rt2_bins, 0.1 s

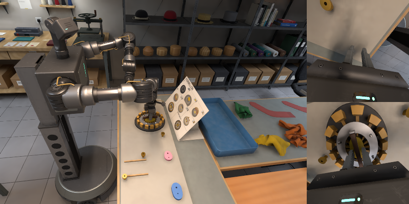R 546 -83 63, 0 0 -100, -3 -100 0, 24. L 419 120 85, 0 0 -100, -98 -20 0, 24. Base. Camera 328 -964 904, 20 77 -61, 98 -20 7

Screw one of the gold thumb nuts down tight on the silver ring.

0 128 128 133 128 128 128 200 128 128 128 128 128 128 200 128 128 128
